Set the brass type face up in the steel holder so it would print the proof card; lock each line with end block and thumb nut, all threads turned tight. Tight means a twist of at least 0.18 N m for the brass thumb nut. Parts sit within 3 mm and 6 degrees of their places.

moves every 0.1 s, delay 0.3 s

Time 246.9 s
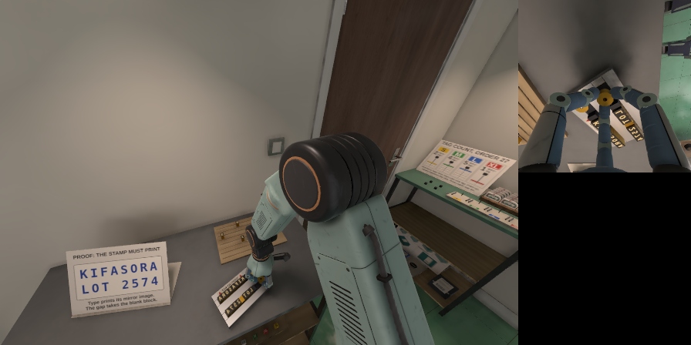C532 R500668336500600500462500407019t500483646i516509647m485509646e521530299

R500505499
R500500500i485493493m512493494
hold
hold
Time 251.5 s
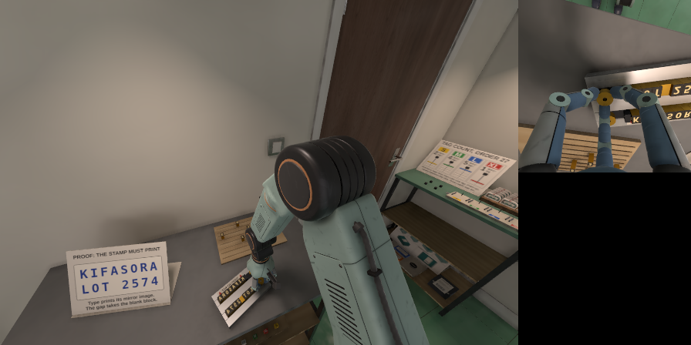C532 R500671337500600500401500514019t500483646i516508647m485508646e520531301

R500500499500552500500
R500500499500552499500
R500501500500551499500
R500500500500552500500
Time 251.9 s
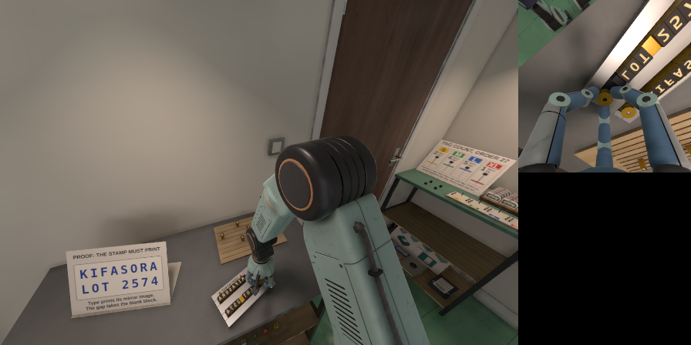C532 R500671336500600500439500579019t500483646i516509647m485508647e520531301

R500500499500552500500
R500501499500552500500t501510496i485493492m513493493
R500501499500551500500
R500500500500551500500
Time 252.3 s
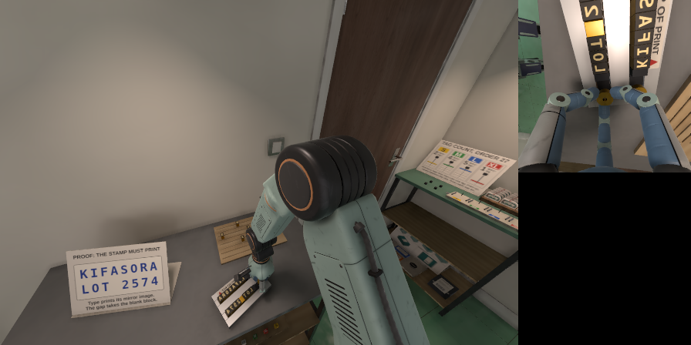C532 R500671336500600500511500599019t500483646i516509647m485508647e520531301

R499500500500551500500
R499500500500552500500
R499500500500552500500
R500501500500552499500
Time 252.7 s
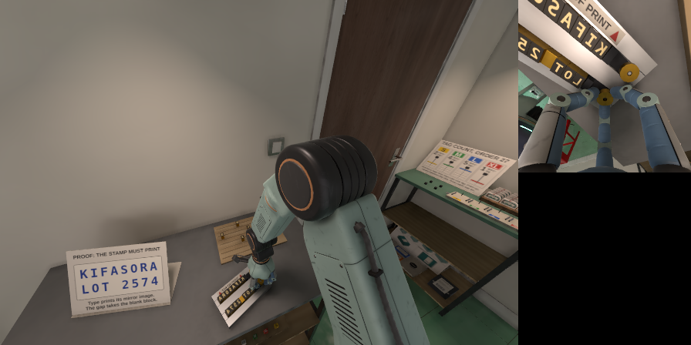C532 R500671336500600500577500564019t500483646i516509647m485508646e520531301

R500501500500551499500
R499500500500552500500
R499500500500550500500
R500500500500545500500
